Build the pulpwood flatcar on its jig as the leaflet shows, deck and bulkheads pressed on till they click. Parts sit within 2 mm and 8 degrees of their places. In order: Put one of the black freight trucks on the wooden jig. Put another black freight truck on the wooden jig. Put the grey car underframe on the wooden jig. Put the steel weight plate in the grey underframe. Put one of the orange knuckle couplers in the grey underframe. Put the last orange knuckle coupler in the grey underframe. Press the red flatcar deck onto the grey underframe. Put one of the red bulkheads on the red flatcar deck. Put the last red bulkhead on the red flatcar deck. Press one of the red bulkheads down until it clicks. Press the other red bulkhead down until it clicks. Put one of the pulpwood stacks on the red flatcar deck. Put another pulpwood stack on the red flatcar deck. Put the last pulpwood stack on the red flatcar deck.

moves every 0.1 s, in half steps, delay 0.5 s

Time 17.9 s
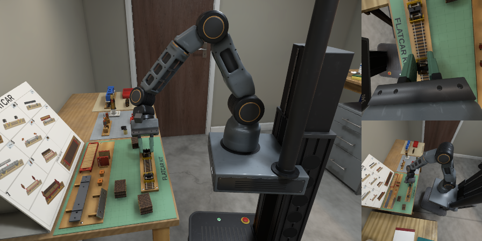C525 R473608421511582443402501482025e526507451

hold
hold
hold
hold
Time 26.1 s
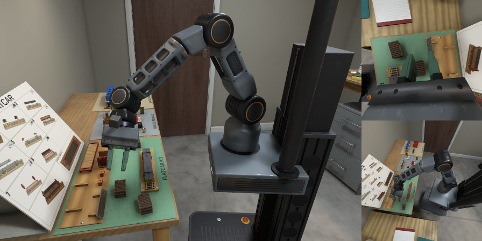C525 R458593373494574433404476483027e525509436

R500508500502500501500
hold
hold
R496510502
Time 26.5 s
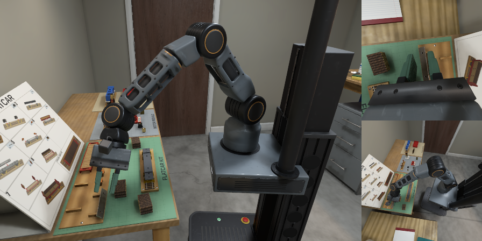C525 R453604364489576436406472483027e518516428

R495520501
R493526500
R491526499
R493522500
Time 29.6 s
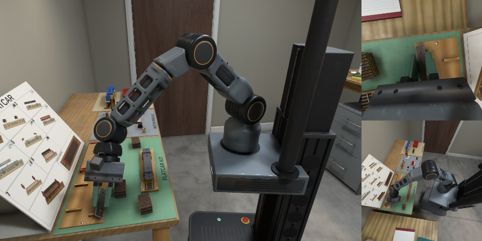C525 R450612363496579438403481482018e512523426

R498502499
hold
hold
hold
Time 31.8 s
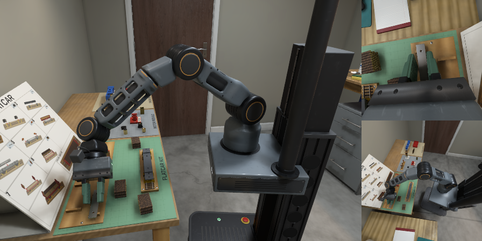C525 R445611364514570430402500481020e504530427

R515466522
R535460551
R554470575
R564478590
R568488595
R568494595
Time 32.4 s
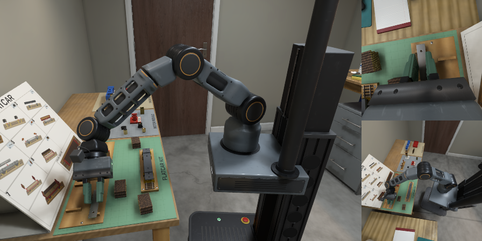C525 R446610365514570430402500481019e504529428

R568496595499500497500
R564498590
R557502581
R542508559
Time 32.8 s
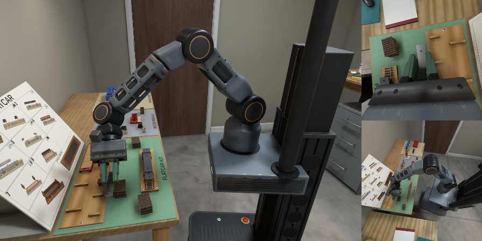C525 R457603381513570429402499482019e515515438

R526512538
R512510519
hold
hold
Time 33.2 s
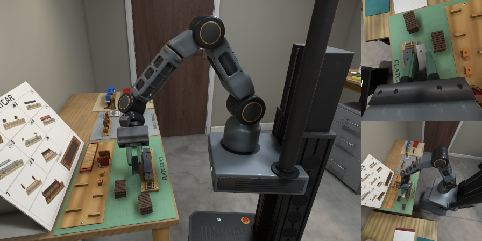C525 R469602398513569429402500482019e522509445

hold
R500506500500498500500
R503510499502498501500
R503512499
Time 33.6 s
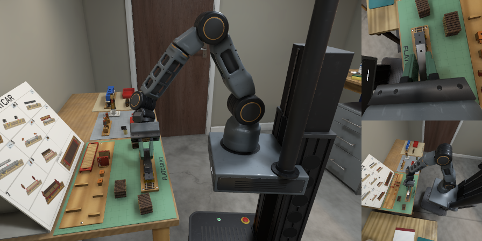C525 R475604407514569429402501482019e525507448

R500510500500500500510
hold
R500506500500500500500
hold
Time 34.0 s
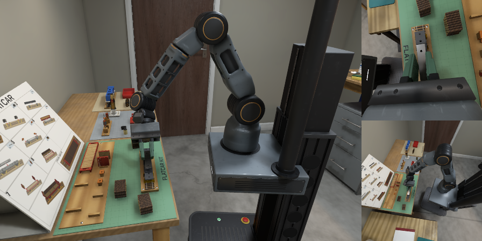C525 R476605407514569429402501481019e525507448

R497506501
R499500502
R500500500
hold
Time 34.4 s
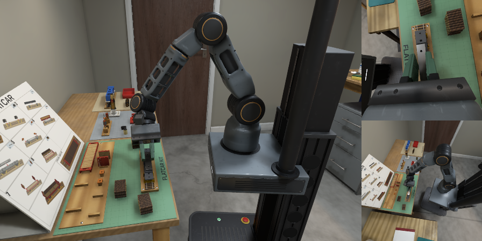C525 R476606407514569429402501480019e524508448

hold
hold
R498500499500500500493
hold
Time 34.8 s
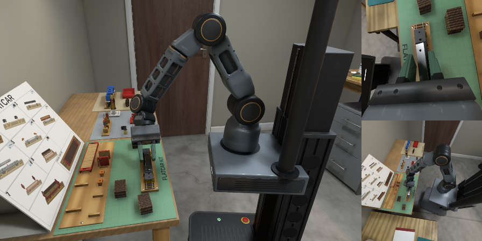C525 R476607407514570430402500480029e523508448

R497500501
hold
hold
R500500500500500500507
hold
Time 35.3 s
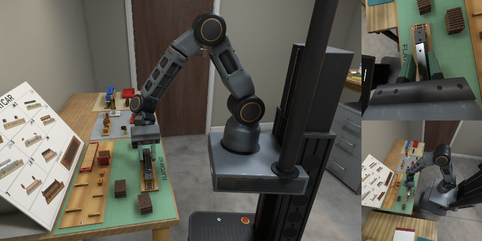C525 R476607407514570430402500480029e523508448

hold
hold
hold
hold
hold
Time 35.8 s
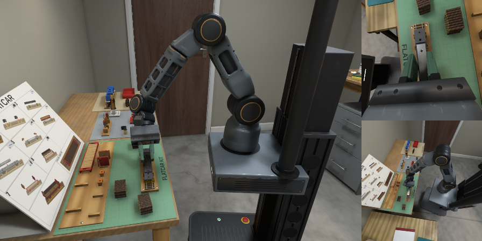C525 R475607407514570430402500480022e523508448

hold
R490482497
R474466492
R442466485497500501500
R412478477494500499500
R391490472492500498500
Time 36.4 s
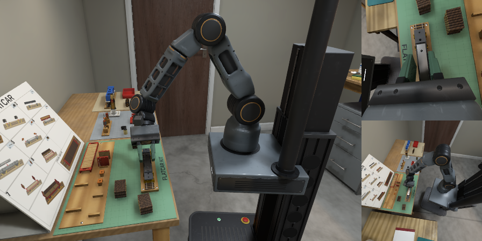C525 R475607407514570430402500480029e523508448

R391500472492502498500
R401514475494502499500
R415524479496502500500
R445532484
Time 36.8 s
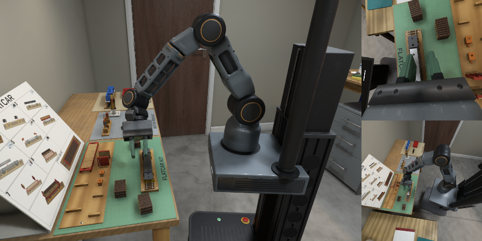C525 R464601404514568428402500480029e519511447

R472532493
R489520498
hold
R500500500
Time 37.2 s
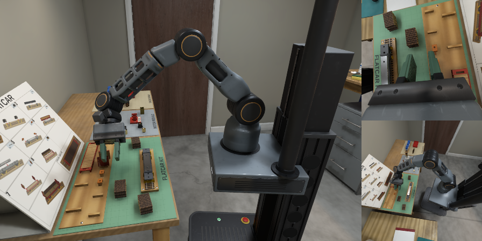C525 R446602399515565426402501481029e508520445

hold
R500502500
R500510500
R500518500500500500478
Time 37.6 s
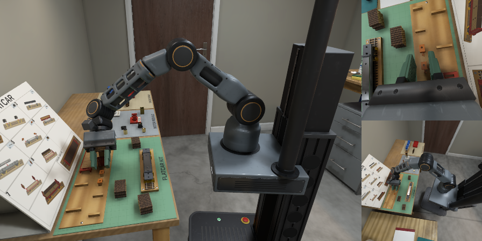C525 R440607397515565425402501481029e502527444

R500516500
hold
hold
R500500500
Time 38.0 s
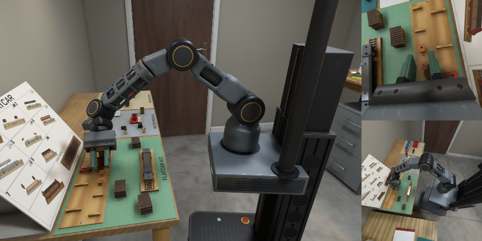C525 R440608397514565425402500481029e501528444

hold
hold
hold
hold
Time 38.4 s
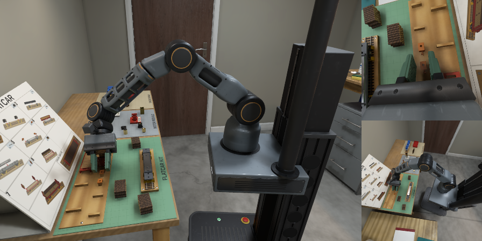C525 R440610397515565425402501481025e501529444

hold
R504484505
R514468512
R534462533
R554470554
R568480567498500499500
R573488570
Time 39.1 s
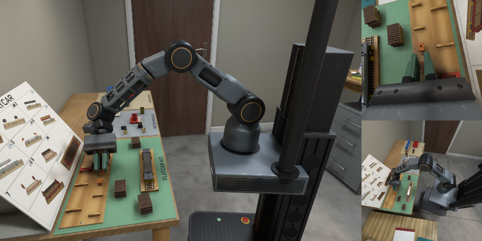C525 R440610397515565425402501481013e501529444

R575494571
R574496573
R568500567
R557504556
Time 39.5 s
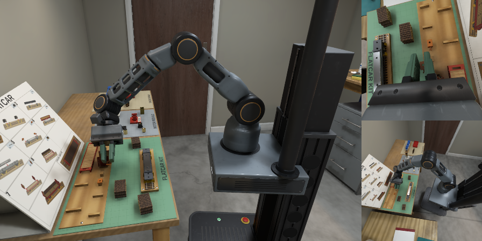C525 R446604404514565425402500482013e507521447

R541510540
R527512525500500500500
R514510512
hold
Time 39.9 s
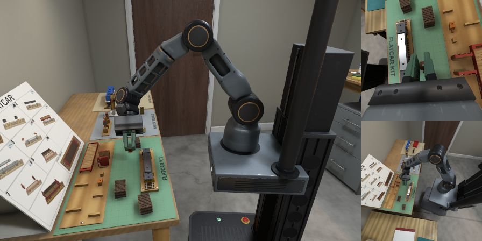C525 R461602418514564425402500482013e516513454

hold
hold
R501506498
R501510498
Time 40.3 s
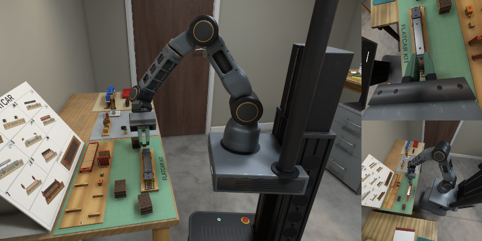C525 R471603427514564425402500482013e521510458

R501510498
R499504497
R499504497
R500506500500500500510
hold
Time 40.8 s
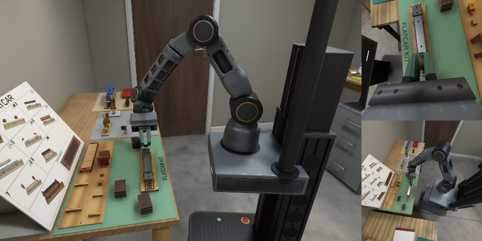C525 R471604428514564425402500482013e521510458

hold
hold
hold
hold
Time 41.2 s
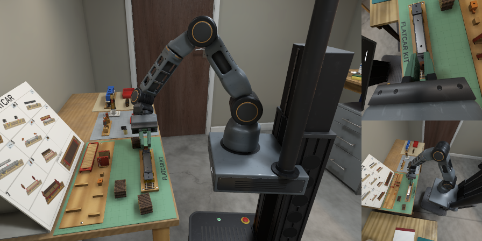C525 R471606427514564425402500482013e520510458

hold
hold
R491488488
R481476473502500501505
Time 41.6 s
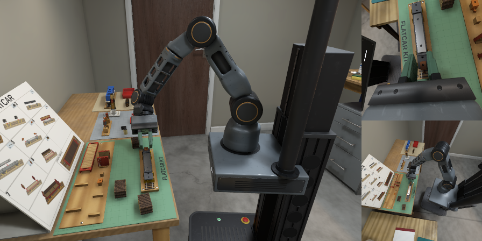C525 R472606427514564425402501482023e519511458

R469478457517500503500
R461490447532500505500
R452500435549500507500
R443504427560498512500
R437504422564498514500
R435506421562500513500
R442508432559502513500
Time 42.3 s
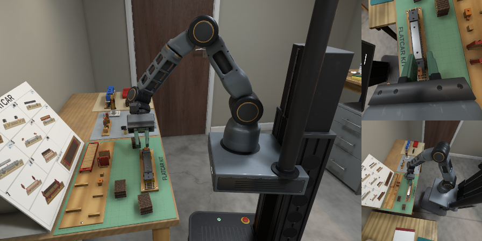C525 R468603423514567427402501482023e521510455

R451510444556500511500
R457516450542500508500
R461524452523502504500
R473530463510502503500
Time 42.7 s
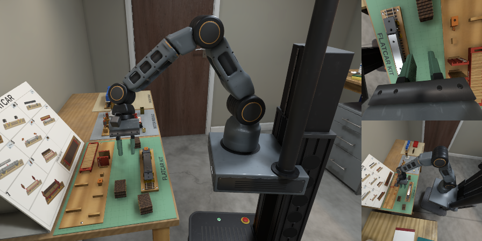C525 R457603408509591459402501481028e520510443

R484528479
R493518492
hold
R500500500
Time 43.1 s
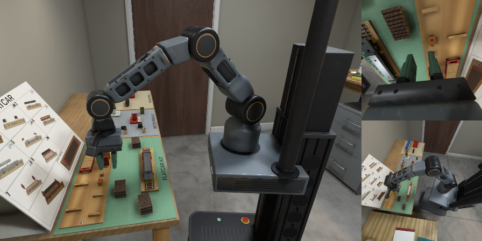C525 R444606393501600498402501481028e512522427

hold
R500502500
R500510500
R500516500497500501478
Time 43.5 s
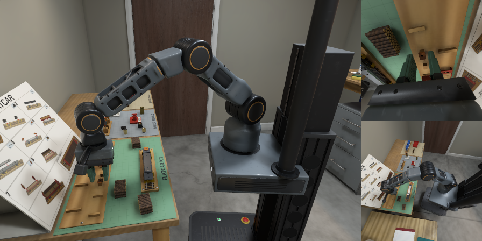C525 R441611389500600501402500482028e509525425

R499514502
R499506502
hold
hold
R500500500
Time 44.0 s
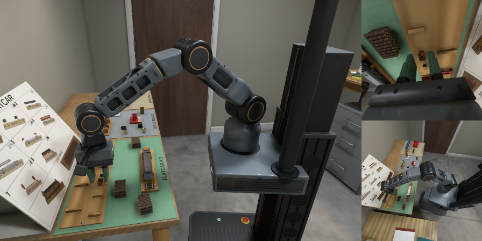C525 R441611389500600500402500482028e509526425

hold
hold
R507480500
R513462501500496500500
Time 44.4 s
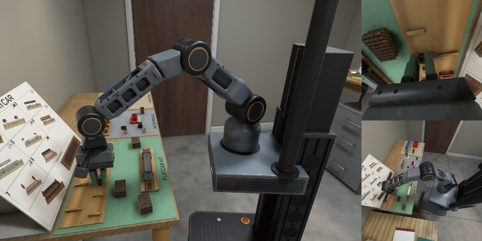C525 R441613389500600499402499482014e509526425

R521462500500478500500
R522478501500456500500
R523490500500434500500
R523492500500420500500
R526494499500414500500
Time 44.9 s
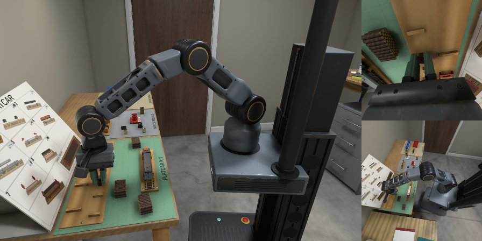C525 R442612389500600499402500482013e509525425

R531496499500412500500
R534496501500412500500
R536496502500412500500
R537498500500412500500
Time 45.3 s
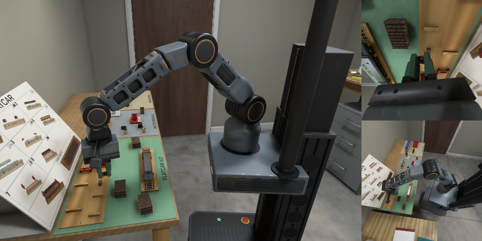C525 R446607389499600499411499454013e514521426

R536498498500412500500
R535498499500412500500
R534496501500412500500
R537496500500412500500
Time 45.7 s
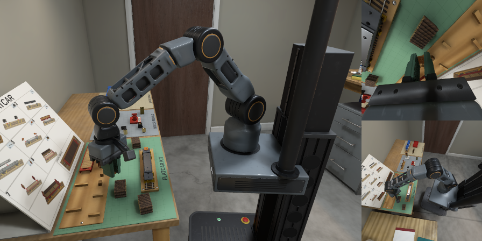C525 R453605389500600499462499408013e519516427

R537498500500412500500
R537498500500412500500
R535498499500412500500
R532496500500412500500
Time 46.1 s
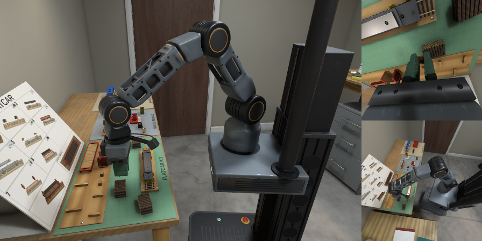C525 R460605389500600499517499401013e522513428

R530498501501414498500
R522500501501420498500
R518502501500428500500
R512500500498440499500
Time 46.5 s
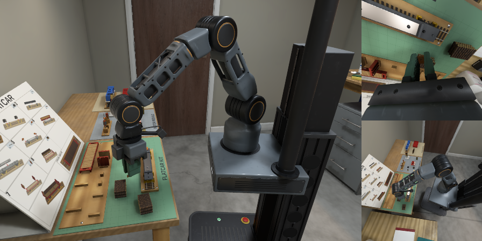C525 R467605389500600500572500431013e527510429

R512500500500456500500
R517508498500476500500
R523514500
R518510501
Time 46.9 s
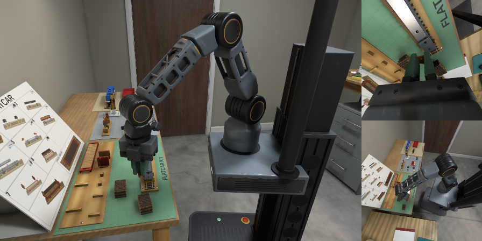C525 R473604389501600500599499485013e531508430

hold
R500500500500500500500
R500500500
hold
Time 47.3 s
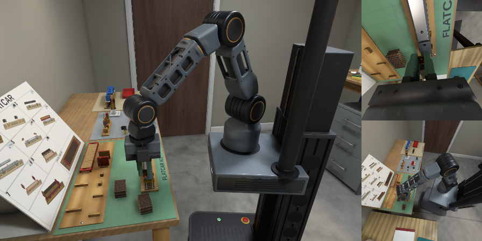C525 R476605389500600500598500518013e532507430

R500506500
R499510502
R499512502
R499508502499500502500
R499504502
